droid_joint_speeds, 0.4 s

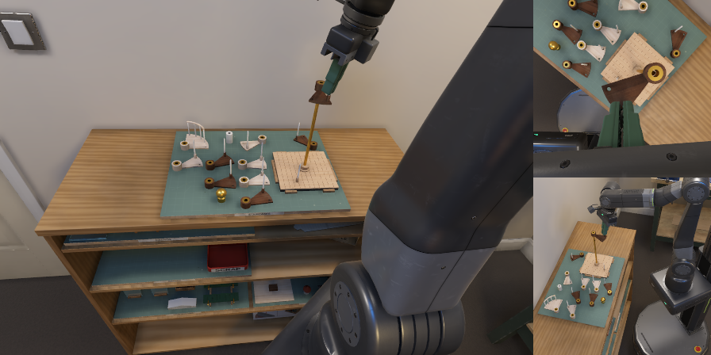R joints 37 10 89 8 72 136, 365 -268 1152, 20 2 -98, 10 -99 0, 3. Torso joints 474. Base. Camera 75 242 1409, 48 -57 -67, -72 -69 7

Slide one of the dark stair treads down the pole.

[0.00, 0.05, 0.11, 0.01, -0.16, -0.03, 1.00, 0.000, 0.000, 0.000, 0.000]
